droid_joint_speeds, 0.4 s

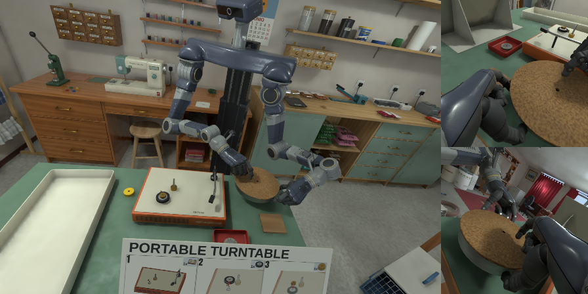R joints 11 20 -71 101 25 -39 2, 345 208 68, 11 50 -86, 42 76 50, 45, tips 13 5 120, 15 86 120, 7 43 74, -10 41 66, -21 39 59. L joints 85 24 -37 88 70 -106 -26, 362 353 47, -12 -63 -76, -98 19 0, 45, tips 13 -6 119, 14 -88 120, 7 -44 74, -10 -40 66, -21 -39 60. Torso joints 570. Base. Camera 1001 256 634, -80 -21 -56, -35 93 14

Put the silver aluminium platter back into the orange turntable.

[0.02, 0.01, 0.00, 0.02, 0.02, -0.02, -0.01, 0.71, 0.001, 0.000, -0.003, 0.000, 0.000, 0.000, 0.000, 0.000, 0.000, 0.000, 0.000, 0.000, 0.000, 0.000, 0.000, -0.02, 0.01, 0.00, 0.01, 0.01, 0.00, 0.03, 0.69, -0.001, -0.003, 0.001, 0.002, 0.005, 0.001, 0.000, 0.000, 0.000, 0.000, 0.000, 0.000, 0.000, 0.000, 0.000, 0.000, 0.000, 0.000, 0.000]
